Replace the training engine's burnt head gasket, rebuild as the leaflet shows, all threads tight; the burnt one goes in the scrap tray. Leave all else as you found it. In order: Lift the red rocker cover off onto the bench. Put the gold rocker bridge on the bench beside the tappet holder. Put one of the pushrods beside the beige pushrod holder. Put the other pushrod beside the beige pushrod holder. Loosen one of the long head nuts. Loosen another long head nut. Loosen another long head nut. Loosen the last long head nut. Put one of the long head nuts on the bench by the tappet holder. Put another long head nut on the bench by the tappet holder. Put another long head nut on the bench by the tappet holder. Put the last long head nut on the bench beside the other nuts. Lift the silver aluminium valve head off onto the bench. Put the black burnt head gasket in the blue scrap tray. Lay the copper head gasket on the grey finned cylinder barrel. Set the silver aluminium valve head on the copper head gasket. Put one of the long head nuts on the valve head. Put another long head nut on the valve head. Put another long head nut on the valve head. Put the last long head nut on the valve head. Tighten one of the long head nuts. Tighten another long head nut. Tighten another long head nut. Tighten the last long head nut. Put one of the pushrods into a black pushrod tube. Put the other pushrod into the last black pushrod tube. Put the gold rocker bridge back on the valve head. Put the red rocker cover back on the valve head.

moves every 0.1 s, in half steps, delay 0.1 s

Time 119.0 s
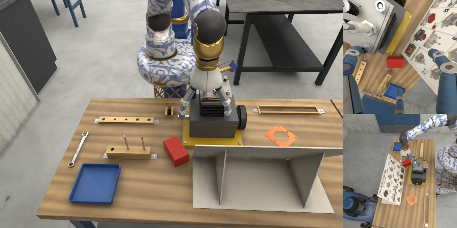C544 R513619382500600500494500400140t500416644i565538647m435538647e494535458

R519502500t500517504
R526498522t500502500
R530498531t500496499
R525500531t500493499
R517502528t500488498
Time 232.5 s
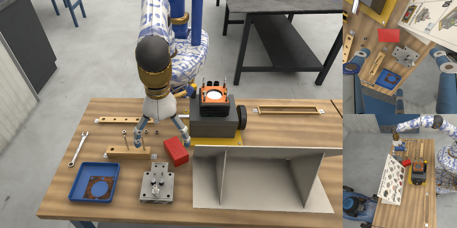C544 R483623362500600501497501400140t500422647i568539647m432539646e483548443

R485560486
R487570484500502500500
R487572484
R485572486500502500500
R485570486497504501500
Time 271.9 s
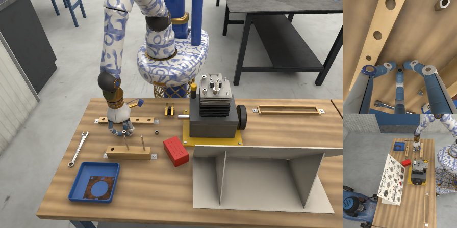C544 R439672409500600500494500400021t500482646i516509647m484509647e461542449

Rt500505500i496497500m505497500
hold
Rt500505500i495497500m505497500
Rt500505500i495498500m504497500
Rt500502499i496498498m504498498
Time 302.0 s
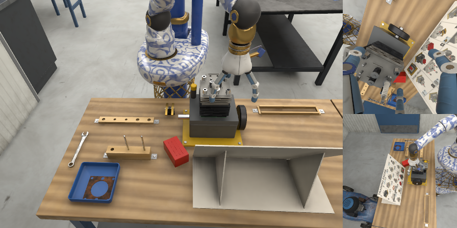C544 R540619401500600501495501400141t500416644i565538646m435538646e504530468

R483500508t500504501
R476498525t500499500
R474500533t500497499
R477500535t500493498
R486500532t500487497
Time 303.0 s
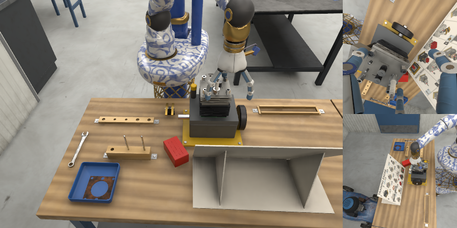C544 R537619404500600500495500400140t500416644i565538646m435538646e502528471

R511502469t500514504
R494502484t500514504
R484500506t500505501
R476498525t500499500
R473500535t500497499
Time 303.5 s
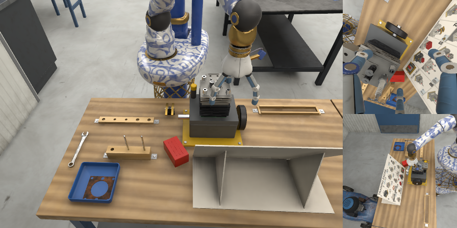C544 R538619399500600500494500400132t500428647i565538646m435538646e503530468

R477500535t500493499
R488498533t500487498
R506500516t500483497
R518500495t500491497
R524502475t500499499
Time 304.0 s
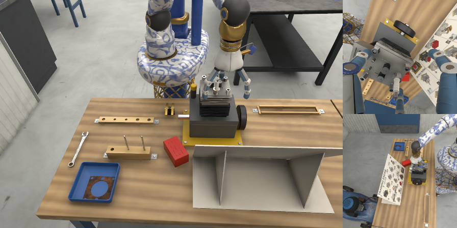C544 R534619406500600500495500400135t500423647i565538646m435538646e500526473

R526498467t500503501
R523498465t500509503
R511502469t500514504
R493502486t500513504
R483498508t500503501
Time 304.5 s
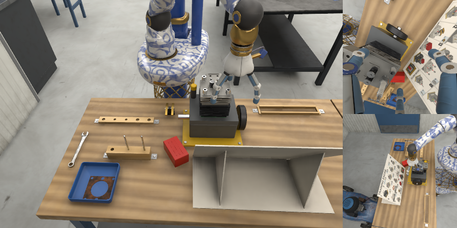C544 R540619399499600501494501400135t500423646i565538646m435538646e504531467

R475498524t500498500
R474500533
R479500536t500493498
R487500534t500487497
R497500522t500484496
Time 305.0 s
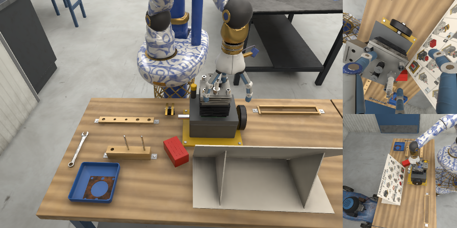C544 R534619403500600500494500400127t500437649i565538646m435538646e500527472

Rt500493498
R500500500t500501500
hold
hold
R506498494
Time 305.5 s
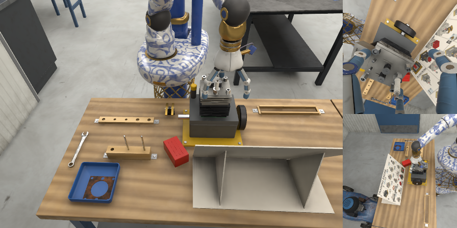C544 R534619406500600500495500400135t500424646i565538646m435538646e500526473

R515498488
R524500478
R527500465
R522500462t500507502
R512500467t500513505
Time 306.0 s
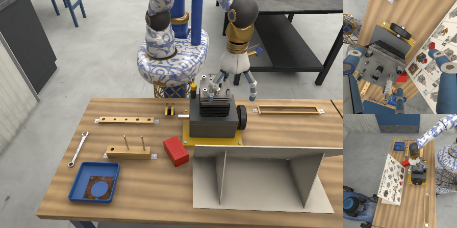C544 R539618402500600501495501400142t500414643i565538646m435538646e502529470

R487502484t500514505
R475500502t500505501
R481498518t500499499
R493500529t500497499
R501498532
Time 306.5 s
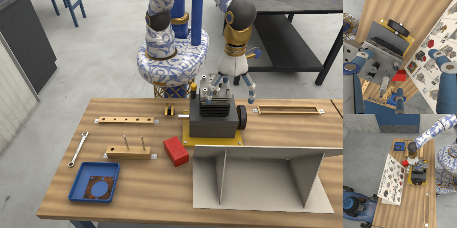C544 R536619400500600500494500400131t500430647i565538646m435538646e502529468

R502500533t500491498
R502502530t500484497
R501504527t500477496
R500504522t500471494
R498504518t500466492
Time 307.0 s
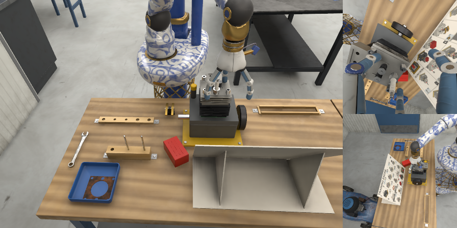C544 R535618404500600500494500400121t500446650i565538646m435538646e500526472

R498504518t500461490
Rt500457488
Rt500454486
Rt500453485
Rt500452483
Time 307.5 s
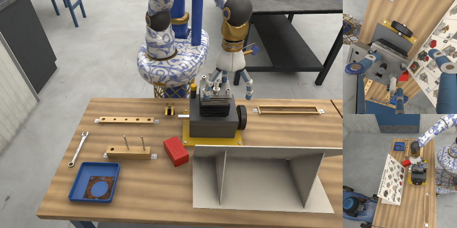C544 R535618404500600499493499400123t500443650i565538646m435538646e500526473

R500504522t500452482
R499504523t500451481
R496504524
R495504526
R495504526t500452481
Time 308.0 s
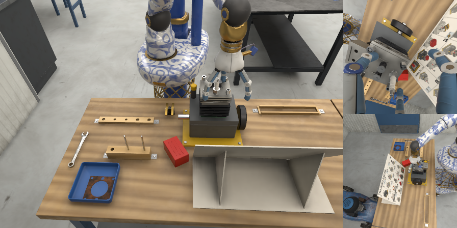C544 R533618404500600499493499400128t500435648i565538646m435538646e500526473

R495498508t500491496
R492500490t500522511
R492498487t500528514
R499492480t500520508
R503486473t500509503
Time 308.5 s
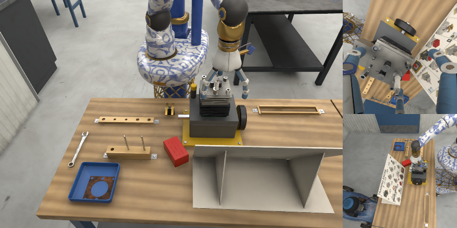C544 R532618404500600500495500400137t500421645i565538646m435538646e499526473

R503490481
R500496493
hold
hold
R500504512
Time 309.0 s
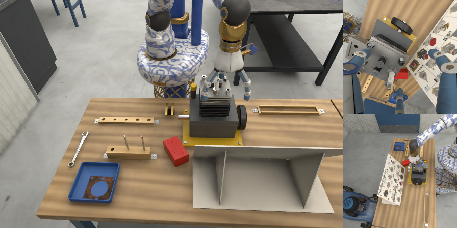C544 R533617402500600500494500400135t500424646i565538646m435538646e500527471

R500508522
R503508521
R506508516
hold
R502502504
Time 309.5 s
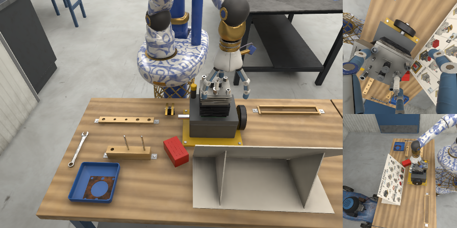C544 R533619406500600500494500400135t500424646i565538646m435538646e499526473

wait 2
R508500496
R518500488
R525500476
R527498465t500501501
R527498463t500507502
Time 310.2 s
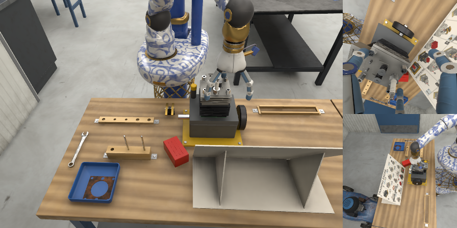C544 R536619404499600501495501400139t500418644i565538646m435538646e501528471

R512502467t500514504
R494504484t500514504
R486500503t500504501
R490498519t500498500
R494498527
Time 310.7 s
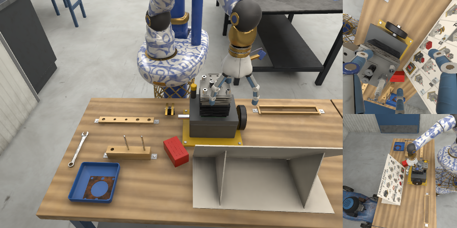C544 R538619399500600501494501400132t500428647i565538646m435538646e503530467

R496498531
R495500533t500491498
R492502531t500484496
R487504527t500477495
R486504522t500471494
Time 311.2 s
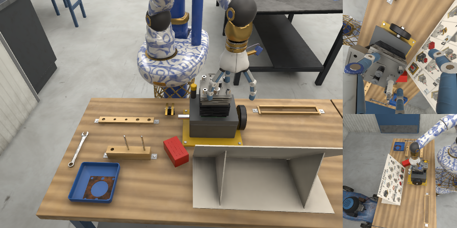C544 R537618404501600500493500400121t500445649i565538646m435538646e501527472

R485504519t500465493
R485506519t500461491
R490506519t500457488
Rt500455486
Rt500455484
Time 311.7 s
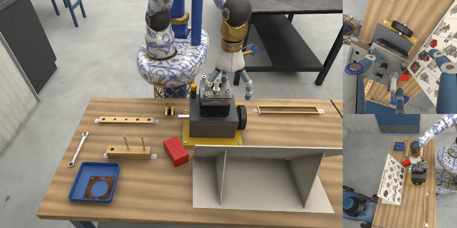C544 R534619404500600500493500400123t500443650i565538646m435538646e500526472

Rt500454483
R502502523t500453482
R501502524t500453482
R499502523t500453482
R498502525t500453481
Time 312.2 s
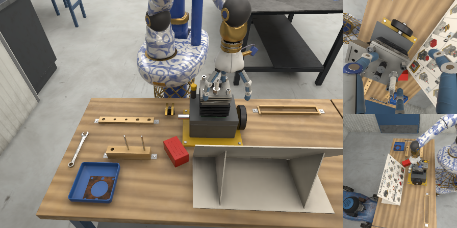C544 R534619403500600499494499400125t500439648i565538646m435538646e500526473

R497498508t500497499
R492502495t500523512
R491500492t500527513
R492498490t500519508
R497492479
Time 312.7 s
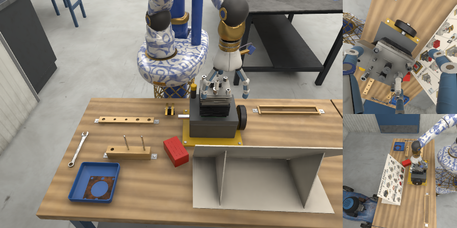C544 R533619406500600500495500400141t500416643i565538646m435538646e499526473

R501486472
R503488481
hold
hold
hold
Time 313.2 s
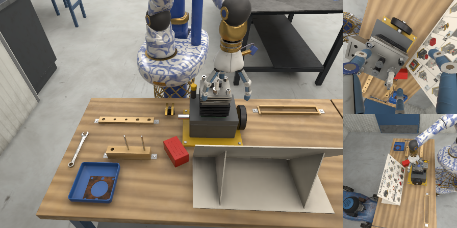C544 R533617402500600500494500400135t500425647i565538646m435538646e500527471

R498492499
R501482496
R499472483
R499466466
R498470448
